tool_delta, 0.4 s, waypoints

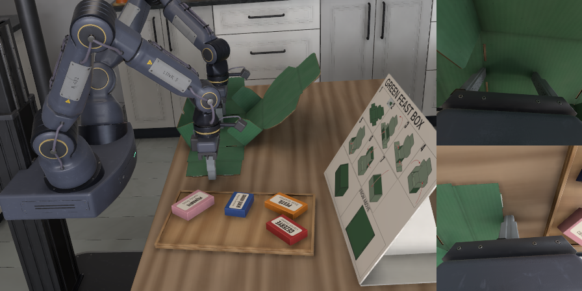R -73 687 1209, 0 100 0, -8 0 -100, 0. L -45 684 1571, 0 100 0, -7 0 -100, 100. Base. Camera 699, -4 45 89, 100 8 0

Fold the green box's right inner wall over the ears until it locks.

R500492500500500500501 L499501511500500500500 B500500500
